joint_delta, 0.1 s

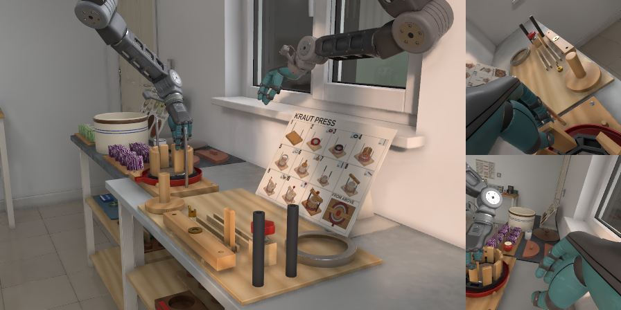R joints 0 41 -39 113 41 -32 17, 399 -67 312, -3 45 -89, 87 45 20, 20, tips 15 29 124, 23 64 125, 6 64 126, -10 40 66. L joints 49 34 -95 61 110 -65 -126, 397 214 155, 1 -1 -100, 76 65 0, 7, tips 15 -34 125, 24 -55 126, 6 -56 126, -11 -43 55. Torso joints 761. Base. Camera -1046 -229 466, 96 17 -22, 18 -98 0

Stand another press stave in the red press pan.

Rt500500500i500499500m500500500r500500500 L491499508491510504494493t502484495i498510496m500508496r500500500 B500500500
